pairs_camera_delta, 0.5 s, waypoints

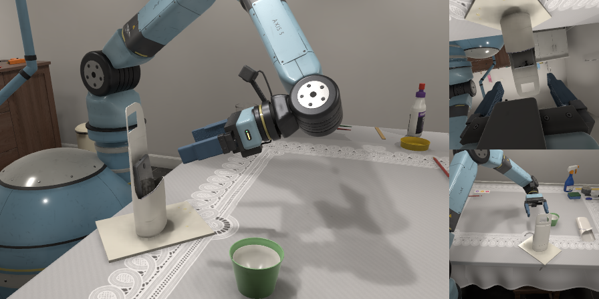R -55 -9 698, -93 28 24, -15 32 -93, 94. Camera 405, -1 -94 -33

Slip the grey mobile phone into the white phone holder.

position x=+22 y=-16 z=-9 rotation rx=-0.1 ry=-0.2 rz=+0.3
